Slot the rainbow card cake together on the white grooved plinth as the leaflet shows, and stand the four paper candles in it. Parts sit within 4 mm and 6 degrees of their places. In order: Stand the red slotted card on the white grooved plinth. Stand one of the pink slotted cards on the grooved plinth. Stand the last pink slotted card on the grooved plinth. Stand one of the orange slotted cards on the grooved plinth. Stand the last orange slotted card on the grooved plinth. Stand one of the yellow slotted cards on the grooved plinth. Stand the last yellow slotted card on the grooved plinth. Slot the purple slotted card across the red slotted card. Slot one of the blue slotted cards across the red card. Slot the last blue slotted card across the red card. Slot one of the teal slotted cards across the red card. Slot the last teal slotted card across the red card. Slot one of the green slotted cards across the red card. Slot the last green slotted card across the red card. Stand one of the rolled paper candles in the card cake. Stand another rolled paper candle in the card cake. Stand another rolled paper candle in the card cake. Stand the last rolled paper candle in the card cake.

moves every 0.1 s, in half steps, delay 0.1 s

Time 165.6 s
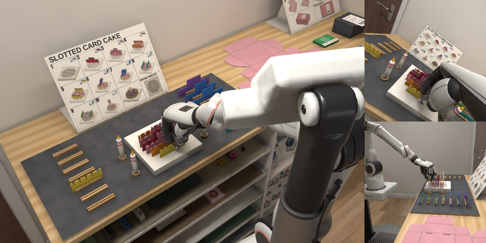C541 R485708462486598514440480577004t521553676i533579677m507579678r486561580l469559572e558599351

R488452495t501497500r500498505l502496506
R475450490499500498500r500496506l501498508
R458458482498502499500i501501500m501501500r500497505
R447462479498502499500l500501504
R437466476498502499500r500500503l501500503
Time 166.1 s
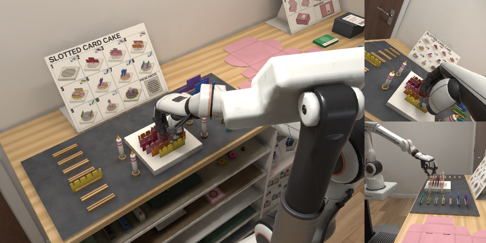C541 R479696459487598514440481578016t521548676i533585677m508585678r486556589l469556582e562600347

R428474472498502499500r500501502
R419478468498502499500r500501502
R409482463498502499500r500501502
R402490460498502499500
R402498460498502499500
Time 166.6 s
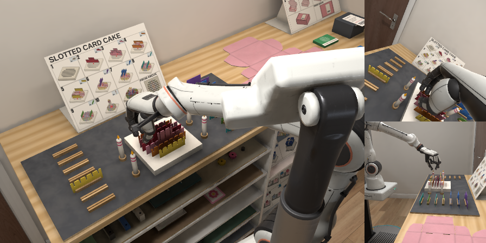C541 R459689451489599512442484580016t521548676i534585678m509586678r486556593l470556585e561599353

R400504461498502499500
R405510462
R405520462498500501500
R409534463498502499500
R418548466498502499500
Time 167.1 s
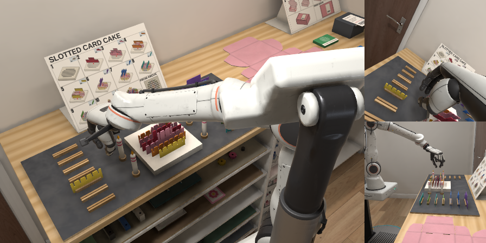C541 R432691440492599511443487581016t521548676i534585678m509586678r486557594l470556585e547599364

R437560474
R458564482499500502500
R481548493499500502500
R495528497499500502500
R504512499
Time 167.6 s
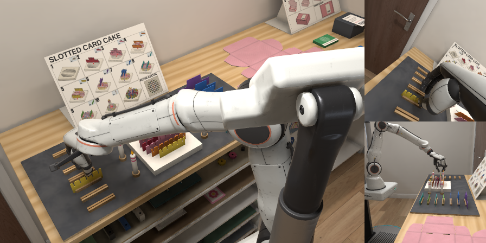C541 R416707434494599509444489582016t521548676i534585678m509586678r486557594l470556585e530602370

R504506501
hold
hold
hold
hold
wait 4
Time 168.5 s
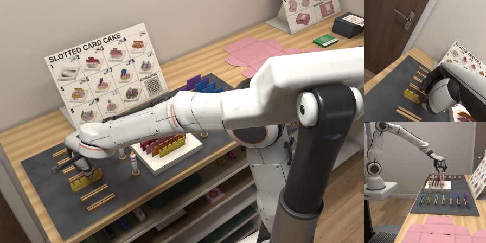C541 R416709434493599509444489582016t521548676i534585678m509586678r486557594l470556585e529602370

R504498499
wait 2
R502508499m500499500
R502518499t500504500i500497500m500495500
R504522499
R504520499i500496500m500495500
R502512499t500503500i500496500m500495500
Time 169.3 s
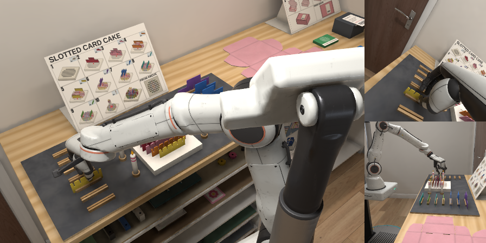C541 R416712434494599509444489582011t522550676i534583678m509582678r486557594l470556585e528603371

Rt500503500m500495500
Rt500503500i500496500m500495500
Rt500503500i500496500m500496500
Rt500501500i500496500m500499500
R502496499t500499500i500496500
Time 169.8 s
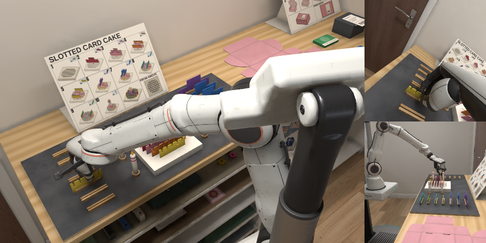C541 R416714434493599509444489582001t522554677i534578678m509576678r486557594l470556585e527603371

R502486499t500506498i499499499m500496498
R502470499t501518494i498494497m499490495r500501497l500500497
R505442503t503528489i497490495m498486493r500500496l501500496
R508420508t503529488i497488495m498485492r500500496
R520408519498498501500r500500496l501501496
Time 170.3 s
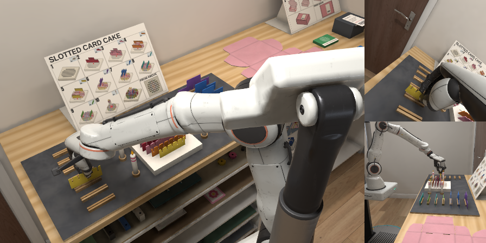C541 R416707434493599509444489582000t522556676i533575677m509574678r486557591l470556582e530602370

R532410535t503527489r500500496
R547422551496498499500r500501496l501501497
R556436561r500501496l500501497
R565454569
R569464577498498501500r499501496l500501497
